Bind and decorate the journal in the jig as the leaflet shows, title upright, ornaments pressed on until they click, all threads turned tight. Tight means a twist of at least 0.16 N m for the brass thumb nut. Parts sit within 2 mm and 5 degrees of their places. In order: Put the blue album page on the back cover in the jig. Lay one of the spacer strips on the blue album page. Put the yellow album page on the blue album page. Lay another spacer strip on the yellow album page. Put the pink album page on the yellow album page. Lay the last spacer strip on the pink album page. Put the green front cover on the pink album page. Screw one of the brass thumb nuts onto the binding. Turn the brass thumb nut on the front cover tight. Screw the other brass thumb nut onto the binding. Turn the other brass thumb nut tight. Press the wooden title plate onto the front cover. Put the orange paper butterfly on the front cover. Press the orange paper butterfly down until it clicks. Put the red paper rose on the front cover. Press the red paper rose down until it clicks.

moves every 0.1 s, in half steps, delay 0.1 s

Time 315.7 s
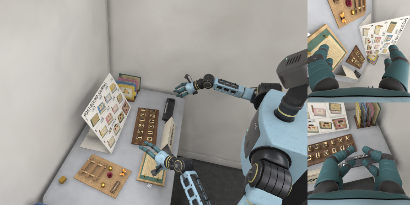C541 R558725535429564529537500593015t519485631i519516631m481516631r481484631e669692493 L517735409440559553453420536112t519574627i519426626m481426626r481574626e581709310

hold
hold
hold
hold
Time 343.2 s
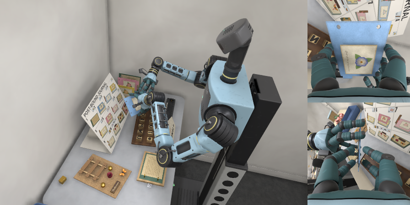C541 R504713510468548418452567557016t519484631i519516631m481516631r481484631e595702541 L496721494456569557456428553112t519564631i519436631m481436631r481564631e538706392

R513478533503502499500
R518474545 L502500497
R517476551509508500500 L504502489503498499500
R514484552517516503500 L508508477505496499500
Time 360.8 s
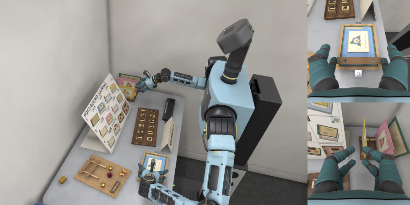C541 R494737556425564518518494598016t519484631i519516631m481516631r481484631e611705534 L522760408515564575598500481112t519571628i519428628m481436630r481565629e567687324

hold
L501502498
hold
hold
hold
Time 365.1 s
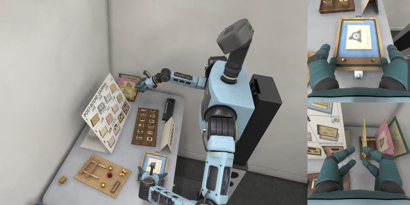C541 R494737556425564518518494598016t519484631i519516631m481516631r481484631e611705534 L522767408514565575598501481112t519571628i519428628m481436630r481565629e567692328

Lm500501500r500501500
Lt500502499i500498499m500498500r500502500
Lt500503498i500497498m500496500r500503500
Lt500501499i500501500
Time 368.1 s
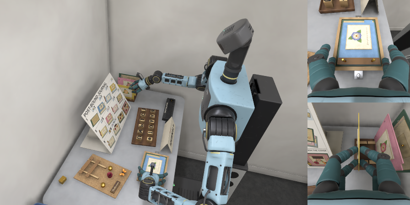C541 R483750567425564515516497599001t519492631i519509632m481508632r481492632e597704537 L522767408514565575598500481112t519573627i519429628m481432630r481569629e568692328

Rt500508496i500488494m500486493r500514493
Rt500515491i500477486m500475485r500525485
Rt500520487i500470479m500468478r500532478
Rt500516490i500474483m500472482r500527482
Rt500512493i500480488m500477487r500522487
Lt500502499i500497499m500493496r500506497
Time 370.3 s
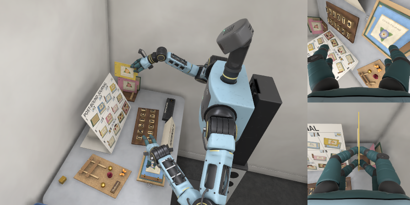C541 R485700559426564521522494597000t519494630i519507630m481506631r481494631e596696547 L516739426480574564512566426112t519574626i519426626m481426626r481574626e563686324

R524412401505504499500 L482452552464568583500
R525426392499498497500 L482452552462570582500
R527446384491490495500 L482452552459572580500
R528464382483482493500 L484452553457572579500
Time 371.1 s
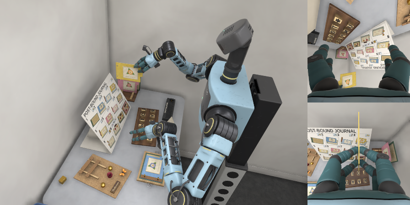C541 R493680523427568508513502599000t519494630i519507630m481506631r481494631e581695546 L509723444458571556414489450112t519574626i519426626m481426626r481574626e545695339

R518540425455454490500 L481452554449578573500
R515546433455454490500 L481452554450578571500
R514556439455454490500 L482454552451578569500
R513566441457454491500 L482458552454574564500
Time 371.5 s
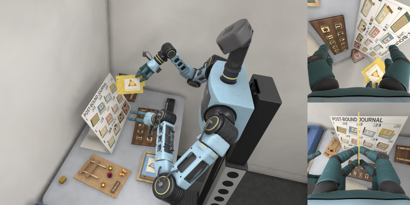C541 R496687508434570472487526596000t519494630i519507630m481506631r481494631e585701541 L505715454454569555418443502112t519574626i519426626m481426626r481574626e531691348

R514578443457454491500 L479472548460562553500
R513586445457456491500 L481486542470548540500
R513588450458458492500 L483498530482530524500
R511582453462462494500 L488504521
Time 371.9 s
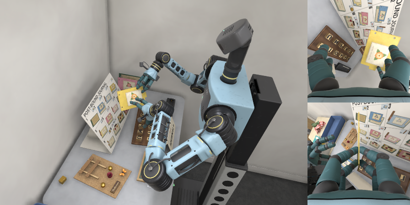C541 R498700498451562439465550579000t519494630i519507630m481506631r481494631e590707534 L501709463452567557450426546112t519574626i519426626m481426626r481574626e521684356

R510566462471470495500 L494504510497506505500
R507546472480480495500t500515492i500474484m500472481r500527483 Le504508505
R504524484t500511494i500480488m500477486r500522487 L501500498502500501500
R504510493496496500500
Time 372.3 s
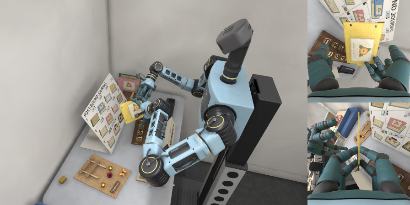C541 R500712491466549420453566559000t519494630i519507630m481506631r481494631e591710528 L499710466453567557458426552112t519574626i519426626m481426626r481574626e519683359

hold
hold
hold
L498506503
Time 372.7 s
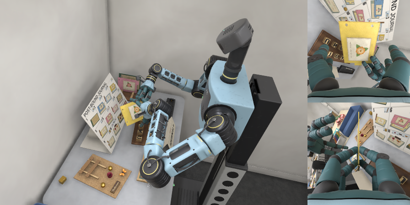C541 R500713490468547418453567557000t519494630i519506630m481506631r481494631e591710528 L499710466453567558458426552112t519574626i519426626m481426626r481574626e520684358

R501498498 L492512509499502502500
L487522518
L481530526499504502500
L480532528
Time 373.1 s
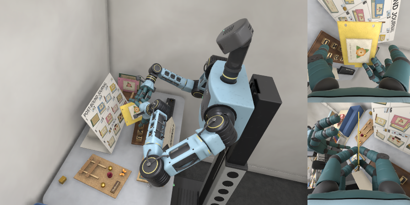C541 R500713490468547418453567557000t519494630i519506630m481506631r481494631e591710528 L497713468453567558458426552112t519574626i519426626m481426626r481574626e520684360

L479532525
L483526522
L486522517
L490516513
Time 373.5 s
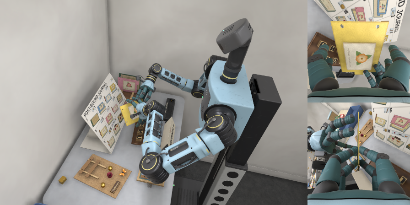C541 R500713490468547418453567557000t519494630i519506630m481506631r481494631e591710528 L493718473453567558459426553112t519574626i519426626m481426626r481574626e520686364

L493510508
L498506503
hold
hold
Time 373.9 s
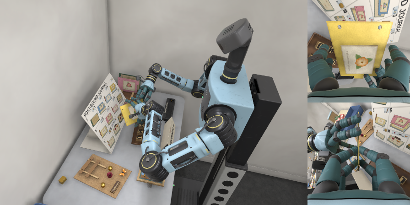C541 R500713490468547418453567557000t519494630i519506630m481506631r481494631e591710528 L492720474453567558459426553112t519574626i519426626m481426626r481574626e520687366

hold
Lt500496503i500505503m500506503r500495503
Lt500490505i500511505m500512505r500489505
Lt500490505i500511505
Lt500499500i500501500m500500501r500500501
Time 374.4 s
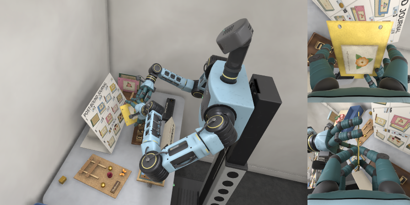C541 R500713490468547418453567557000t519494630i519506630m481506631r481494631e591710528 L492720474453567558459426553112t519568629i519432629m481432629r481569629e520687366

Lt500492502i500510503m500509503r500491504
Lm500509503r500491504
Lt500492503i500510503
hold
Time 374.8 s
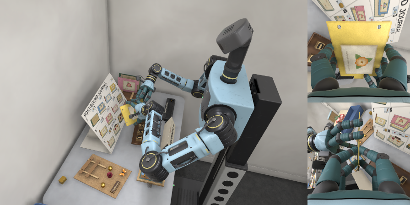C541 R500713490468548418453567557000t519494630i519507630m481506631r481494631e591710528 L492720474453567558459425553111t519564631i519437631m481437631r481565631e520687366

Lr500492502
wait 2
Rt500506498i500490495m500488494r500512494
Rt500501500i500501500m500499500r500500499
Rt500498500i500502500m500502500r500498500
Rt500496500i500504500m500504500r500496500
Rt500492500i500507500m500509499r500492500
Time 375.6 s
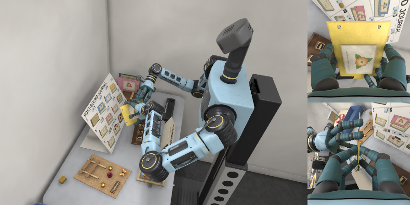C541 R500713490468547418453567557000t519492631i519509631m481508632r481492631e591710528 L492720474453567558459426553111t519564631i519436631m481437631r481565631e520687366

Rt500492500i500507500m500509499r500491500
Rt500495501m500506500r500494500
Ri500502500r500498500
R503498499
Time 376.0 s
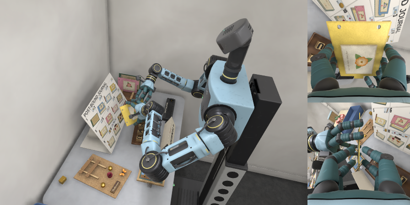C541 R500713490468547418453567557015t519484631i519516631m481516631r481483631e591710528 L492720474453567558459426553111t519564631i519436631m481437631r481564631e520687366

R503496502
R506492510
R510486522
R516480537503500499500
R520474550504502500500
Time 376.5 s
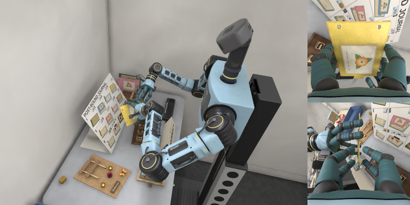C541 R501712492468547418453567557015t519484631i519516631m481517631r481484631e591710528 L492720474453567558459426553111t519564631i519436631m481437631r481564631e520687366

R519476564509510500500 L506502494
R517484572517518503500 L513510482503496499500
R512500580529530505500 L523522464508490498500
R505512588540540507500e547492515 L533534445512482495500
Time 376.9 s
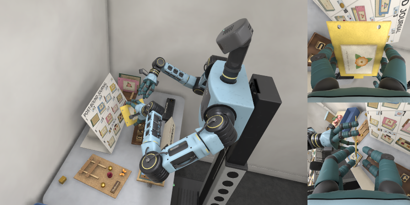C541 R504709502464551422455564563015t519484631i519516631m481517631r481484631e594707533 L493721473453567558459425553111t519564631i519436631m481437631r481564631e520687365

R500520592547548506500 L545548429512478491500
R498526596549552507500 L552556417510474487500
R494530603551554508500 L554558413508472482500
R494534612550554510500 L555560412502472476500
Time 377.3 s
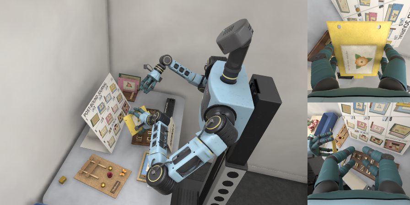C541 R503712519445566449473544586015t519484631i519516631m481517631r481484631e603706535 L499728463449565557450424542111t519564631i519436631m481437631r481564631e528692355

R493536621547552511500 L554558413496472470500
R493540630541548512500 L553558415490474465500
R493544638534540513500 L549556418483474461500
R492546643525532512500 L547554421478476458500
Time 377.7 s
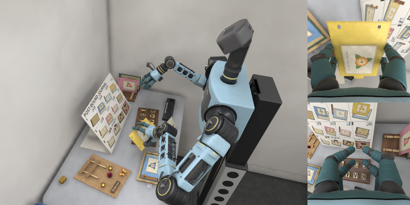C541 R502718540431571487500517598015t519484631i519516631m481517631r481484631e610706533 L509739447452573548432434532111t519564631i519436631m481436631r481564631e537693345

R491548645517524510500 L543548428473476455500
R493548641510518510500 L539544435470478455500
R494548628 L535538442468478454500
R496550604501506507500 L533536445467480456500
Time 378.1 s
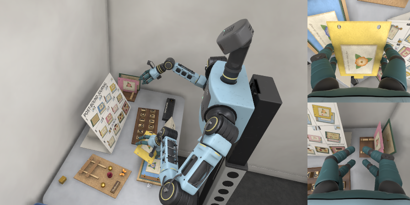C541 R500726566426567506514507599015t519484631i519516631m481517631r481484631e610706533 L517748434467589531414458528111t519564631i519436631m481436631r481564631e539692341

R498544572 L530536451466482458500
R499536538 L527536456469484462500
R500524516 L522536462472486468500
R501512503 L517536470479488476500t500496501m500509502r500493502
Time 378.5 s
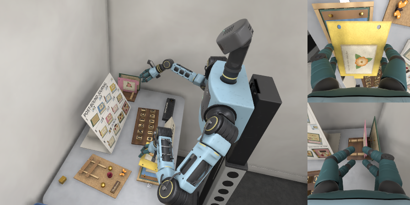C541 R499734580424564508516507598015t519484631i519516631m481517631r481484631e606705536 L522755425488599510404486523111t519564631i519436631m481436631r481564631e537693343

L511536481486492485500
L508536491493496492500
L505532496
L502524497
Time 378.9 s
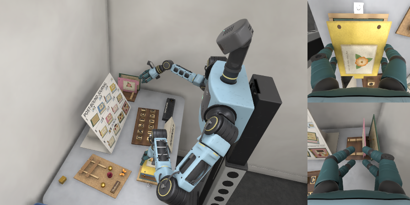C541 R499736581424564508517507598015t519484631i519516631m481517631r481484631e606705536 L525761421499600500402499518111t519564631i519437631m481437631r481565631e537694346

L501514498
L501506498
hold
hold
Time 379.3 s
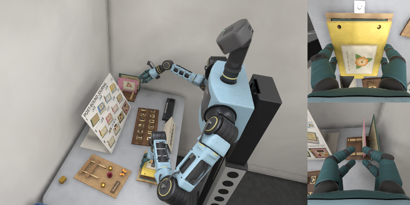C541 R499736581424564509517507598015t519484631i519516631m481517631r481484631e606705536 L525765421500600500402500518111t519564631i519437631m481437631r481565631e537695347

hold
L501498498500502500500
L501498498498502499500
L501502498
L501506498
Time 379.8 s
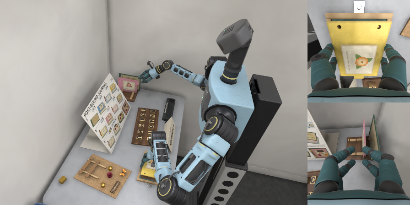C541 R499736581424564509517507598015t519484631i519516631m481517631r481484631e606705536 L525765421500600499402500519111t519564631i519437631m481437631r481565631e537695347

L501510498
L503512499
L503512499
L502508501
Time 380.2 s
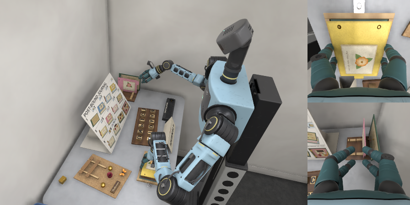C541 R499736581424564509517507598015t519484631i519516631m481517631r481484631e606705536 L525767421500600499402501519111t519564631i519437631m481437631r481565631e537696347

L500506500
L498502499
L499502495
L501500494
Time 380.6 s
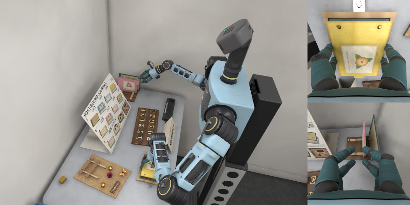C541 R499736581424564509517507598015t519484631i519516631m481517631r481484631e606705536 L525768421500600499402501519111t519564631i519437631m481437631r481565631e537696348

L505500496
L505500499
L503500502
L501500503
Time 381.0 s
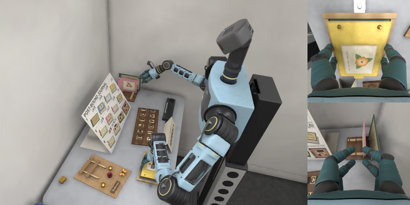C541 R499736581424564509517507598015t519484631i519516631m481517631r481484631e606705536 L525768420500600499402500519111t519564631i519437631m481437631r481565631e537696347

L497500501
L497500498
L499500495
L501502494
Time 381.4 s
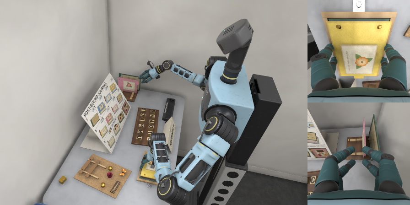C541 R499736581424564508517507598015t519484631i519516631m481517631r481484631e606705536 L524768421500600499402501519111t519564631i519437631m481437631r481565631e537696348

L503504495
L503508499
hold
hold
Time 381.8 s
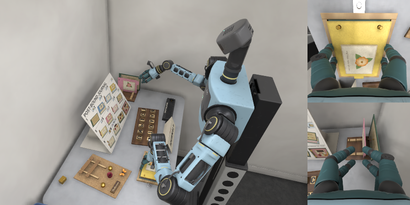C541 R499736581424564509517507598015t519484631i519516631m481517631r481484631e606705536 L525769420500600499402500519111t519564631i519437631m481437631r481565631e537696348

L503500499
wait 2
Lt500498500i500504501m500504501r500496501
Lt499500500i500501500m500499500r500499500
Lt500502500i500498500m500498500r500502500
Lt500504499i500496499m500496499r500504498
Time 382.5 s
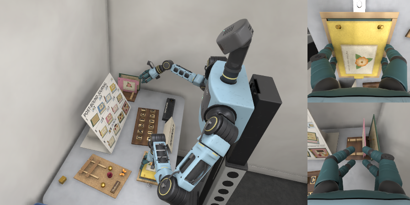C541 R499736581424564509517507598015t519484631i519516631m481517631r481484631e606705536 L525769420500600499402500519112t518565630i519436631m481436631r481566630e537696348

Lt500508496i500491496m500491496r500508496
Lt500506497m500493497r500506497
Li500495497
Li500498499
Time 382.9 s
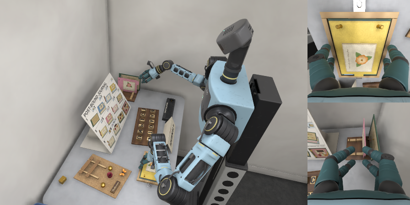C541 R499736581424564508517507598015t519484631i519516631m481517631r481484631e606705536 L525769420500600499402500519112t518572627i519429628m481429628r481572628e537696348

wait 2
L501490498t500498501i500502501m500503502r500497502
L501478498t500496502i500506502m500508503r500493503
L498460499502498501500t500498501i500502501m500503501r500497501
L497448498502492504500t500501500i500499500m500498499r500501499
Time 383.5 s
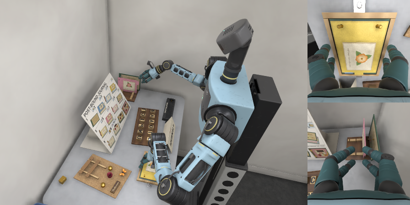C541 R499736581424564508517507598015t519484631i519516631m481517631r481484631e606705536 L525767420500600499402500519112t518570628i519430628m481432630r481569629e537696347

L488442498507476508500t500501500
L477444496513460514500
L465454496519440520500
L456462493525424526500
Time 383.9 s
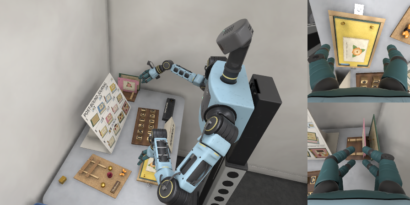C541 R499736581424564508517507598015t519484631i519516631m481517631r481484631e606705536 L522757420494600503400494503112t518571628i519428628m481429628r481571628e537694344

L450470495530414528500
L447474493533410528500
L446478494539408525500
L444480493544408520500
